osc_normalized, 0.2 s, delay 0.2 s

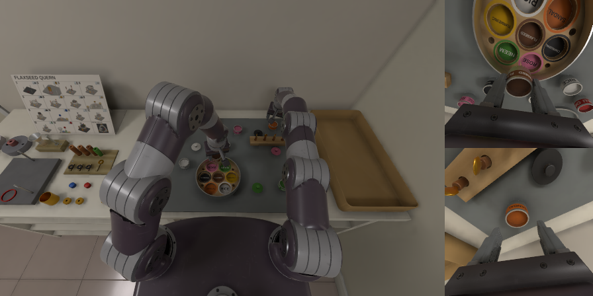R 699 -289 82, 29 -11 -95, 37 93 0, 68. L 447 27 106, 18 4 -98, -23 97 0, 47. Base. Head 0 55. Camera 16 -1 786, 57 0 -82, 0 -100 0

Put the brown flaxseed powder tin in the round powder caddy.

[0.000, 0.000, 0.000, 0.000, 0.000, 0.000, -0.45, -0.163, -0.013, -0.019, -0.013, -0.011, 0.010, 0.22, 0.000, 0.000, 0.000, 0.000, 0.000]
